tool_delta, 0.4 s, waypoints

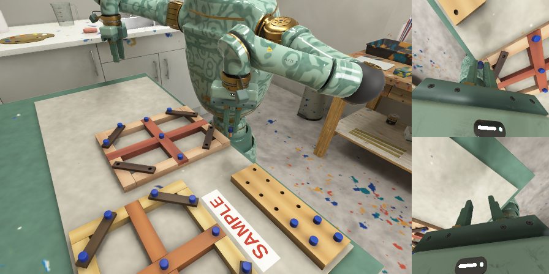R -339 314 940, -1 100 0, 18 0 98, 36. L 72 360 527, 0 100 -1, -99 0 17, 13. Base. Camera 454, 1 60 80, 100 -1 0

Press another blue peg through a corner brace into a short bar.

R500500500500500500500 L385607503500499500487 B500500500
